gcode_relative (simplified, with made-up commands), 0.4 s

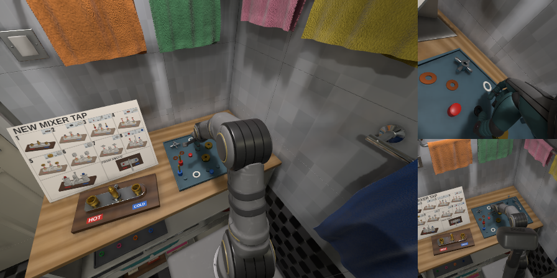R 545 -74 35, 0 0 -100, 99 -15 0, 18, tips 14 18 90, 14 61 91, 6 36 63. Base. Camera 13 122 624, 65 -32 -69, -45 -90 0

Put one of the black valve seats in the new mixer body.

G91 G1 X1.1 Y-3.2 Z-22.6 A0.0 B0.0 C0.0 S17.6
